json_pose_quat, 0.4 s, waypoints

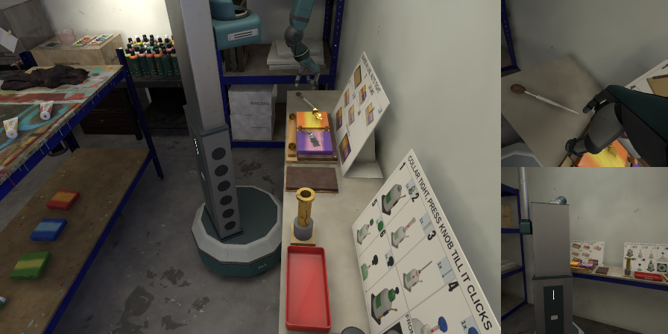R 356 -58 135, -20 13 -97, 91 -34 -23, 39, tips 15 9 125, 15 83 126, 6 43 74. Base. Camera -360 -1125 735, 29 72 -64, 91 -42 -6
{"arm": {"position": [0.356, -0.058, 0.135], "rotation": [0.112, -0.819, -0.561, 0.045], "gripper": 0.039, "thumb": [0.015, 0.009, 0.125], "index": [0.015, 0.083, 0.126], "middle": [0.006, 0.043, 0.074]}, "base": [0.000, 0.000, 0.000]}

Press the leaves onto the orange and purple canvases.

{"arm": {"position": [0.323, -0.140, 0.129], "rotation": [0.184, -0.862, -0.463, 0.095], "gripper": 0.032, "thumb": [0.015, 0.013, 0.125], "index": [0.015, 0.079, 0.126], "middle": [0.006, 0.044, 0.073]}}
